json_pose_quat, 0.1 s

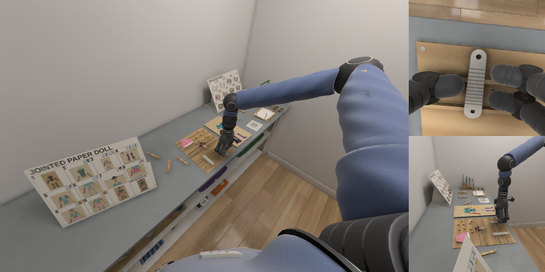R 675 -286 26, 0 0 -100, -53 84 -1, 25, tips 0 -24 159, 15 23 160, -15 23 160. Base. Camera 137 -25 724, 70 -16 -69, -22 -97 0
{"arm": {"position": [0.675, -0.286, 0.026], "rotation": [0.000, -0.278, 0.960, -0.003], "gripper": 0.025, "thumb": [0.000, -0.024, 0.159], "index": [0.015, 0.023, 0.160], "middle": [-0.015, 0.023, 0.160]}, "base": [0.000, 0.000, 0.000]}

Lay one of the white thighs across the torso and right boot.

{"arm": {"position": [0.675, -0.286, 0.022], "thumb": [0.000, -0.025, 0.159]}}
